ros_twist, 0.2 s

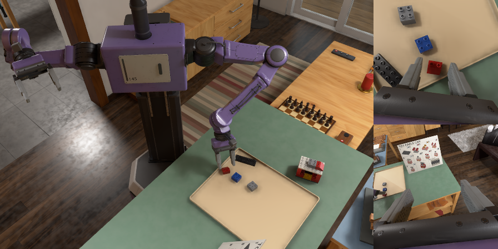R 410 -296 1307, 73 48 -48, 58 -81 7, 94. L 388 326 839, 46 11 -88, 24 -97 0, 51. Camera 1225 213 2033, -67 -4 -74, 0 100 -5

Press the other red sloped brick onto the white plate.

right_twist: {linear: {x: 0.000, y: 0.000, z: 0.000}, angular: {x: 0.00, y: 0.00, z: 0.00}}
right_gripper: {position: 0.094}
left_twist: {linear: {x: 0.005, y: -0.001, z: -0.066}, angular: {x: 0.00, y: 0.00, z: -0.04}}
left_gripper: {position: 0.045}
